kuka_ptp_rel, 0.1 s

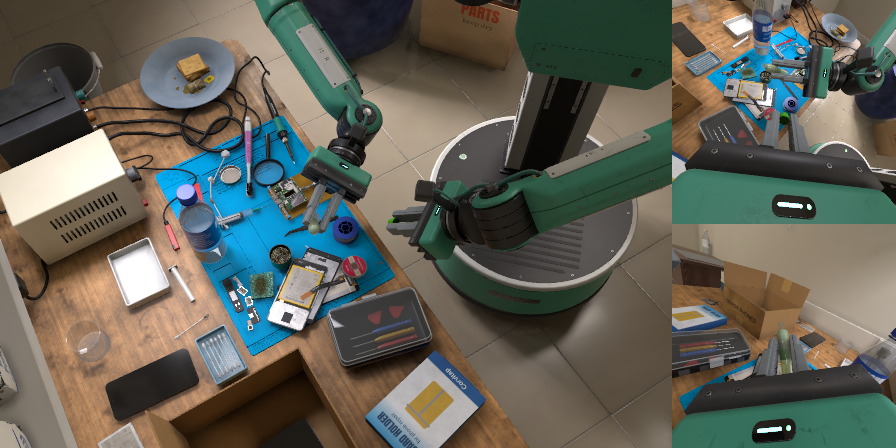R joints 88 86 -115 131 -26 -57 -98, 567 -426 148, 99 -12 -9, -7 -88 47, 18. L joints 115 -9 -121 67 -4 44 115, 574 -284 212, -20 -71 -68, -98 20 8, 14. Torso joints 501. Camera 1106 -203 1130, -48 -17 -86, -25 97 -5

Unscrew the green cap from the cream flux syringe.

R: PTP_REL {A1 1.47, A2 -0.26, A3 2.04, A4 -0.09, A5 11.03, A6 -2.88, A7 0.21}
R: GRIP(0.0)
L: PTP_REL {A1 0.72, A2 0.09, A3 0.17, A4 1.76, A5 -2.88, A6 -1.33, A7 -4.43}
L: GRIP(0.0)
